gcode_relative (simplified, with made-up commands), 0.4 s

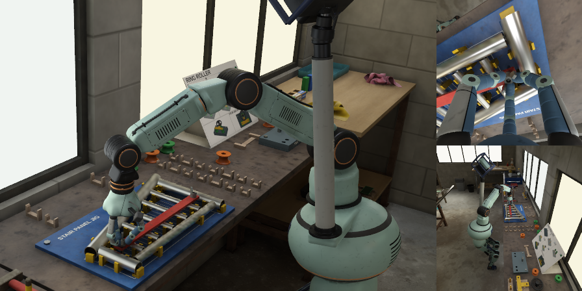R 333 529 887, 0 0 -100, 81 58 0, 11, tips 0 -15 144, 10 7 143, -10 7 143. Base. Camera -490 1555 1707, 44 -81 -38, -86 -50 7

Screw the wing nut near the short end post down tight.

G91 G1 X0.7 Y0.1 Z-0.9 A-0.1 B0.1 C-18.1 S0.0
M100 (thumb) 0.0 -6.9 5.0
M100 (index) 7.6 3.9 6.8
M100 (middle) -7.5 4.3 6.8
